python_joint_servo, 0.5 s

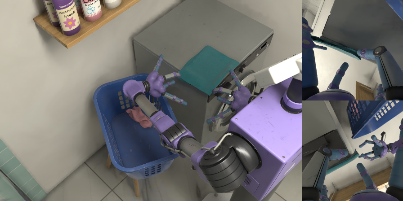R joints -47 6 131 39 -23 -42, 423 -213 860, 89 22 -39, 29 37 88, 45, tips 0 -32 179, 146 0 158, 0 32 178, -146 0 158. L joints 41 -11 38 94 -104 -88, 643 -128 859, -15 -93 -35, 39 27 -88, 45, tips 0 32 179, 142 0 161, 0 -32 179, -145 0 159. Camera -157 644 2226, 47 -35 -81, -65 -76 -5
right.servo_j([-0.813, 0.106, 2.282, 0.674, -0.397, -0.738])
right.gripper.move(0.045)
right.move_thumb(0.000, -0.032, 0.179)
right.move_index(0.146, 0.000, 0.158)
right.move_middle(0.000, 0.032, 0.178)
right.move_ring(-0.146, 0.000, 0.158)
left.servo_j([0.707, -0.197, 0.660, 1.638, -1.814, -1.536])
left.gripper.move(0.045)
left.move_thumb(0.000, 0.032, 0.179)
left.move_index(0.142, 0.000, 0.161)
left.move_middle(0.000, -0.032, 0.179)
left.move_ring(-0.145, 0.000, 0.159)

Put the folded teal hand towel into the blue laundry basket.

right.servo_j([-0.783, 0.067, 2.267, 0.687, -0.429, -0.774])
right.move_thumb(0.000, -0.033, 0.179)
right.move_index(0.146, 0.000, 0.157)
right.move_middle(0.000, 0.032, 0.179)
right.move_ring(-0.147, 0.000, 0.157)
left.servo_j([0.708, -0.208, 0.644, 1.615, -1.786, -1.556])
left.gripper.move(0.054)
left.move_thumb(0.000, 0.037, 0.179)
left.move_index(0.146, 0.000, 0.157)
left.move_middle(0.000, -0.037, 0.179)
left.move_ring(-0.146, 0.000, 0.158)
